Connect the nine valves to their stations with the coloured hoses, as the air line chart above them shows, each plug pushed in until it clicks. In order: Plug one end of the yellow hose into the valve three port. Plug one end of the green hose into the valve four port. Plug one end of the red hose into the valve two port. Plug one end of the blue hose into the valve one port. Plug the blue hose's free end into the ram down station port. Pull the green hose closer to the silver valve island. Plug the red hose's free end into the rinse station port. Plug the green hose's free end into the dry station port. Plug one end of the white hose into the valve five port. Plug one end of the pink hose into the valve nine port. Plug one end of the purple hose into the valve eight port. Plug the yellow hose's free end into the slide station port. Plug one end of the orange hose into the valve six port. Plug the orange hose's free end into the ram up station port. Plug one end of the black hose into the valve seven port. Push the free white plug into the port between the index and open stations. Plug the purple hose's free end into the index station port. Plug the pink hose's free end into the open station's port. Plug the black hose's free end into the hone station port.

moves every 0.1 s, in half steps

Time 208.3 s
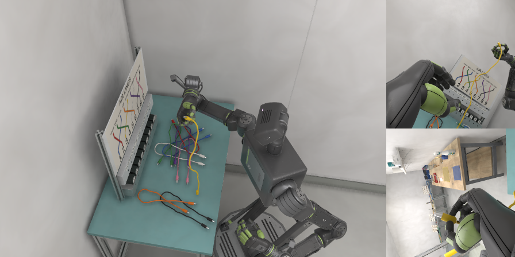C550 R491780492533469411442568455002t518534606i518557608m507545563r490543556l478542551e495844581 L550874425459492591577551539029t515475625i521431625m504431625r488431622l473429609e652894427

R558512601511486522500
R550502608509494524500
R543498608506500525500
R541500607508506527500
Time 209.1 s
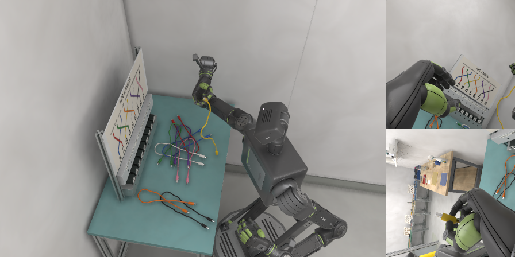C550 R507792524541495409426556463002t518534606i518557608m507545563r490543556l478542551e507855593 L551874426459492591577551539029t515475625i521431625m504431625r488431622l473429609e652894427

R477596423516492483500
R470590423512494478500
R466586423509498474500
R458584425505502469500
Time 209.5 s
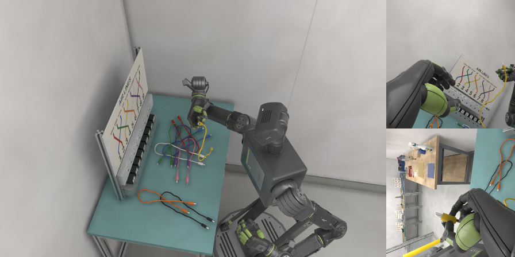C550 R502813508545496411438570466002t518534606i518557608m507545563r490543556l478542551e506867587 L550874425459492591577551539029t515475625i521431625m504431625r488431622l473429609e652894427

R449582430502508466500
R443582436502514464500
R438584441503520463500
R432584450505526467500
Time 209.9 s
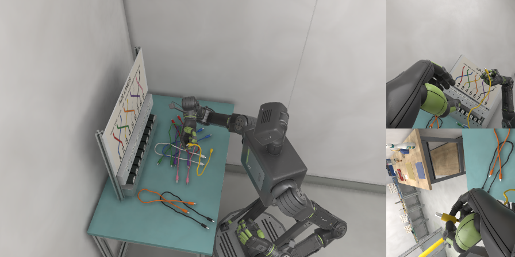C550 R490832494535487407456585471002t518534606i518557608m507545563r490543556l478542551e508878582 L550874425459492591577551539029t515475625i521431625m504431625r488431622l473429609e652894427

R429584459505530469500e515534489
R427586468506534471500e515532489
R427588474508536472500
R430590484511536476500
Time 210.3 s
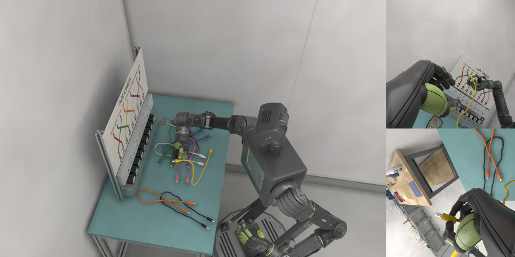C550 R474851486510486402470594483002t518534606i518557608m507545563r490543556l478542551e512885580 L550874425459492591577551539029t515475625i521431625m504431625r488431622l473429609e652894427

R432596496516536478500
R436600511521534481500
R441598524524534484500
R449598539529532487500e516500512
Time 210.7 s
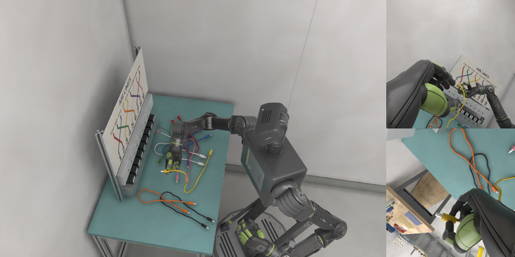C550 R460873488485500401482598503002t518534606i518557608m507545563r490543556l478542551e515887582 L550874425459492591577551539029t515475625i521431625m504431625r488431622l473429609e652894427

R458596548534528489500e512496513
R467596556538524493500
R471594561538522493500
R475590568539520492500
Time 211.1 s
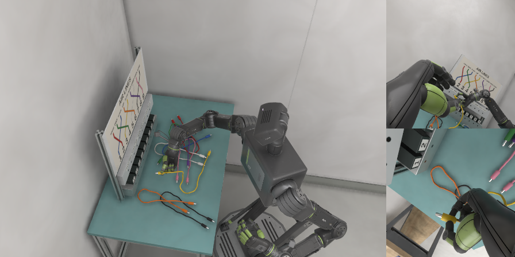C550 R451895500468527409491594532002t518534606i518557608m507545563r490543556l478542551e518886585 L550874425459492591577551539029t515475625i521431625m504431625r488431622l473429609e652894427

R480586573539520492500
R480580577538520493500
R477572576536520493500
R470562568529522498500
